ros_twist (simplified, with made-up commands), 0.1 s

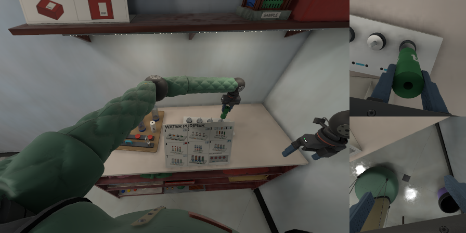R 437 -501 316, 0 0 -100, 0 -100 0, 110. L 823 -291 188, 0 1 -100, 5 -100 -1, 37. Base. Head 7 47. Camera 141 0 819, 67 9 -74, 12 -99 -1

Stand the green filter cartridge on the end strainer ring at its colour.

right_twist: {linear: {x: 0.000, y: 0.000, z: 0.000}, angular: {x: 0.00, y: 0.00, z: 0.00}}
right_gripper: {position: 0.110}
left_twist: {linear: {x: -0.003, y: 0.002, z: -0.044}, angular: {x: 0.00, y: 0.00, z: 0.00}}
left_gripper: {position: 0.025}
cmd_vel: {linear: {x: 0.000, y: 0.000}, angular: {z: 0.00}}
head: {pan: 0.00, tilt: 0.00}
